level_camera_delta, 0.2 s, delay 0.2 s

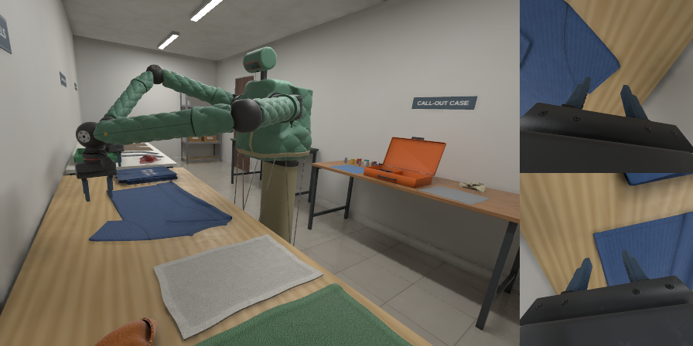R -769 308 1266, 0 100 0, 75 0 66, 55. L -540 307 797, 0 100 0, -75 0 -66, 56. Base. Camera 1264, 1 24 97, 100 -6 0

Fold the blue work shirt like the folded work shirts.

R500507500500500500500 L501506500500500500500 B500500500
